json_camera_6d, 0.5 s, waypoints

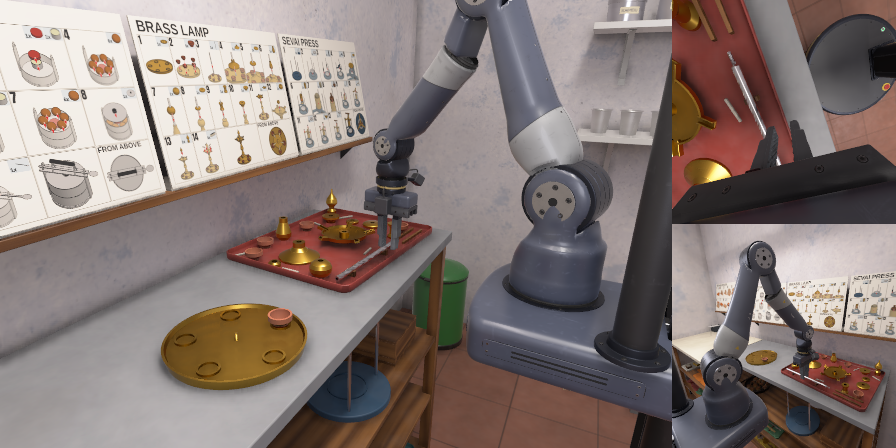R 120 42 1056, -1 95 31, 82 19 -54, 20. Base. Camera 427, 0 -95 -31
{"arm": {"position": [0.120, 0.042, 1.056], "rotation": [0.570, -0.245, 0.784, 0.821, 0.187, -0.539], "gripper": 0.020}, "base": [0.000, 0.000, 0.000]}

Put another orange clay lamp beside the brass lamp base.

{"arm": {"position": [0.130, 0.039, 1.072], "rotation": [0.551, -0.261, 0.793, 0.835, 0.177, -0.521], "gripper": 0.020}, "base": [0.000, 0.000, 0.000]}
